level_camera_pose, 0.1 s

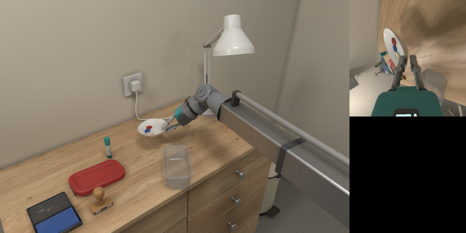R -33 565 824, -72 69 8, 69 72 -7, 10. Camera 1549, 0 53 85, 100 1 0
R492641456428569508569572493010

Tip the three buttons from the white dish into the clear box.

R493640455427568509568573493000
